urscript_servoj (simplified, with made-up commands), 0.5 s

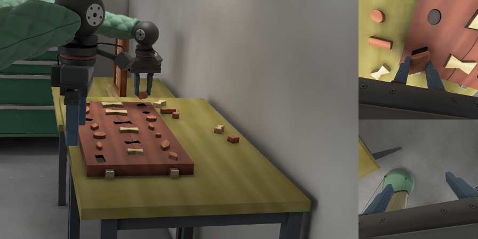R joints 96 88 -77 132 -77 103 -135, 493 -464 234, 0 0 -100, 0 -100 0, 110. L joints 82 85 -86 114 88 -86 -42, 612 568 49, 0 0 -100, -95 -32 0, 32. Torso joints 628. Base. Camera 605 -1498 568, 7 96 -28, 100 -5 8
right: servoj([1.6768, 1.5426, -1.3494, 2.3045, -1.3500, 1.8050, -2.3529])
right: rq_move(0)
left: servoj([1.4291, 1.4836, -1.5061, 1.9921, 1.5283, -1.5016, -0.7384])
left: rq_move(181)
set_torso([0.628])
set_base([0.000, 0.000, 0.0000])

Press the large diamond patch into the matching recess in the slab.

left: servoj([1.4272, 1.4858, -1.5062, 1.9923, 1.5267, -1.5003, -0.7409])
left: rq_move(203)
set_base([0.000, 0.000, 0.0002])
